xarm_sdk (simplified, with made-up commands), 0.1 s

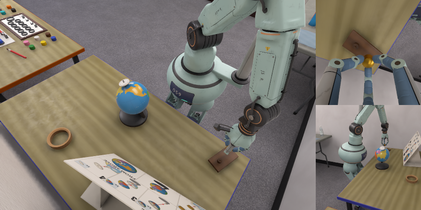R 208 337 81, 0 1 -100, -99 14 0, 21, tips 0 -19 146, 16 9 145, -15 9 146. Base. Camera 662 270 741, -51 -35 -78, -63 78 6
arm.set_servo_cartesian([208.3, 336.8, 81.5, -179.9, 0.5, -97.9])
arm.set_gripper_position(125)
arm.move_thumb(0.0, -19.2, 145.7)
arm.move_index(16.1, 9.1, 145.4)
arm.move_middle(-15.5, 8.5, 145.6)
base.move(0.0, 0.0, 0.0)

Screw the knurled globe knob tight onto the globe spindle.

arm.set_servo_cartesian([218.4, 294.9, 110.5, -181.4, 1.8, -101.9])
arm.set_gripper_position(36)
arm.move_thumb(0.0, -5.1, 139.2)
arm.move_index(-2.2, -1.4, 135.0)
arm.move_middle(2.8, -1.7, 135.4)
base.move(-0.2, 0.1, 0.0)
